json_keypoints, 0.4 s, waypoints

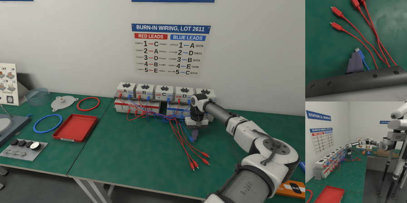R 745 -161 26, -29 -5 -96, -15 99 0, 0. Base. Head 7 39. Camera 255 11 655, 77 10 -63, 13 -99 0
{"arm": {"points": [779.3, -155.5, 140.5, 746.6, -171.2, 25.7, 743.5, -151.4, 25.6]}, "base": [0.0, 0.0, 0.000], "head": [0.126, 0.675]}

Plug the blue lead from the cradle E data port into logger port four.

{"arm": {"points": [773.5, -128.0, 139.5, 747.2, -159.7, 26.3, 741.7, -140.7, 24.1]}, "base": [-0.1, 0.0, 0.000]}
